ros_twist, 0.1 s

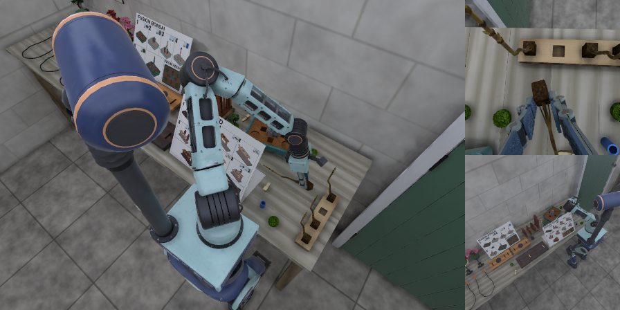R 391 -140 106, 8 -29 -95, -96 -27 0, 25. Base. Camera -183 -208 1026, 46 33 -82, 58 -82 -1

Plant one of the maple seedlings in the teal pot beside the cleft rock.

twist: {linear: {x: 0.132, y: 0.088, z: 0.046}, angular: {x: 0.72, y: 0.19, z: -0.07}}
gripper: {position: 0.000}
cmd_vel: {linear: {x: 0.000, y: 0.000}, angular: {z: 0.00}}
